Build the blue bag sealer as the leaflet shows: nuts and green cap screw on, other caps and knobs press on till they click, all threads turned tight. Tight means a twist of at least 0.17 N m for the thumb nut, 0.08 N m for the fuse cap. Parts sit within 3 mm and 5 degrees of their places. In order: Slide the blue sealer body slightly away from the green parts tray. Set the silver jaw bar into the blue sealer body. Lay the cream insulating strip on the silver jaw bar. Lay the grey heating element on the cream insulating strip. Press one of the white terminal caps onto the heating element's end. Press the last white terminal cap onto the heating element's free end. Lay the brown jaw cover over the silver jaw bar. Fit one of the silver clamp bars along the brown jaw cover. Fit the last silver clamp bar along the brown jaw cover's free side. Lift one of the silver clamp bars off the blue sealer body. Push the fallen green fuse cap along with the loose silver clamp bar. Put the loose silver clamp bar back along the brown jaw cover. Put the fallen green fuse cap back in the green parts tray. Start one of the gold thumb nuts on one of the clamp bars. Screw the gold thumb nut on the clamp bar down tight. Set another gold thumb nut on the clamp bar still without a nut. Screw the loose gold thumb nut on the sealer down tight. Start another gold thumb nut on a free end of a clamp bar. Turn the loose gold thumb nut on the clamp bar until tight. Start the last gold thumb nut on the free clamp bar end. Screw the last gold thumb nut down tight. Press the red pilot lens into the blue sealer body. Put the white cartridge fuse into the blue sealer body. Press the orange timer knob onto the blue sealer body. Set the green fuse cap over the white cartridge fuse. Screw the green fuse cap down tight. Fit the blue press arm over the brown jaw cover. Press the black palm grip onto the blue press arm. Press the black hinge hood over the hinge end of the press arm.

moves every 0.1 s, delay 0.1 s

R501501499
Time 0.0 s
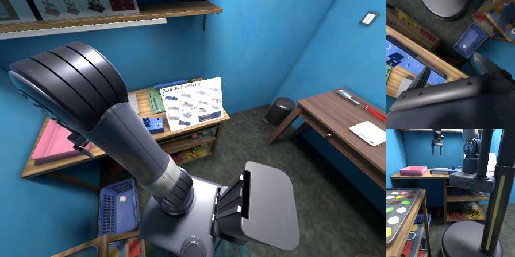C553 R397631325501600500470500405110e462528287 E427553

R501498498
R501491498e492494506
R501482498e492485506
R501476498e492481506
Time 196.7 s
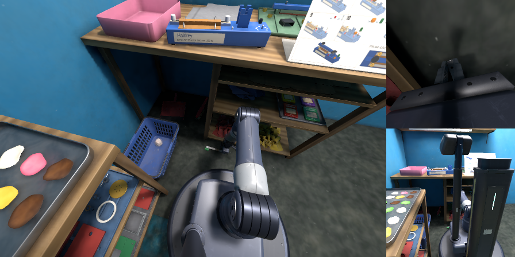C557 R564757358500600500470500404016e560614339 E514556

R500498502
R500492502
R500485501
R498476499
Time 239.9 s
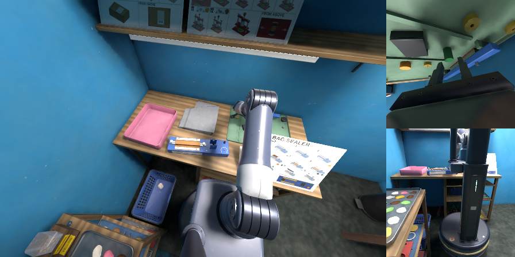C556 R608693407554580526456501590037e564582336 E514556

R484490504490489516500
R478497507488488517500
R475502508487488518500
R475502507487488518500
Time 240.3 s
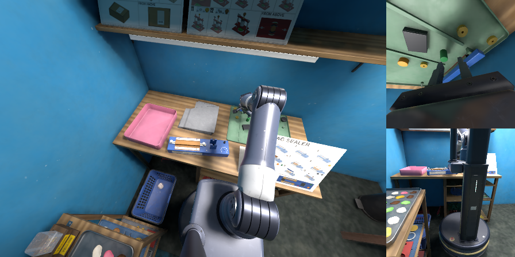C556 R601690410529594519442502581037e566583336 E514556

R476503506487487517500
R478505505487488516500
R484507502490491511500
R491507500494495506500
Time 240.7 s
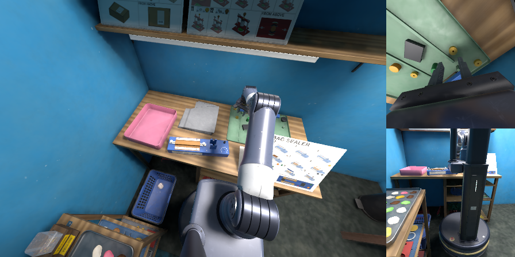C556 R591692413504600504428500570037e568596339 E514556

R496504499497498503500
hold
hold
hold
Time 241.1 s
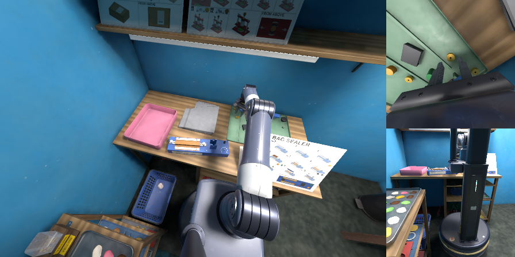C556 R589694413500600500426500567037e568599339 E514556

hold
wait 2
R500507499
R500515499
R500518499
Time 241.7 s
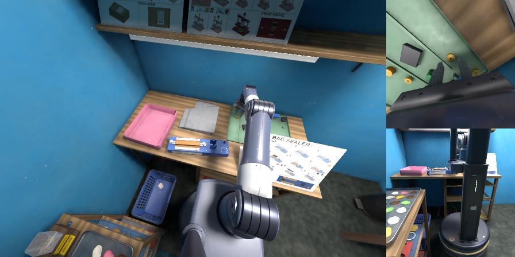C556 R589697413500600499426500568037e568602340 E514556

R501515499
R501511499
R500507499
R500504499
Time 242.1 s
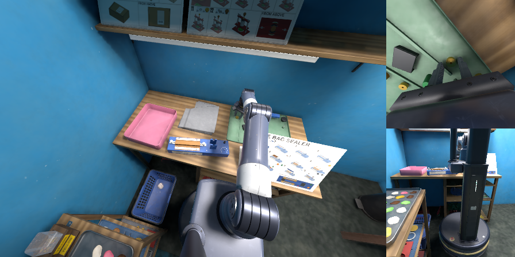C556 R589702413500600500426500568037e569606340 E514556

R500501499
hold
hold
R500499499501500500464
hold
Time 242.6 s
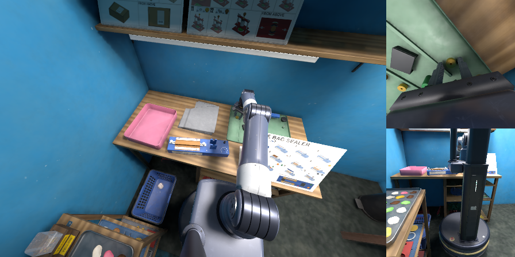C556 R589703413500600500426500568037e569606340 E514556

hold
hold
hold
hold
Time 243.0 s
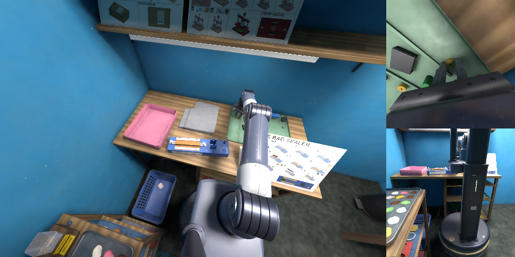C556 R589703413500600500426500568024e569606340 E514556

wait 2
R496485497500494500500
R490473493500486500500
R477474484500472500500
R464484476500459499500
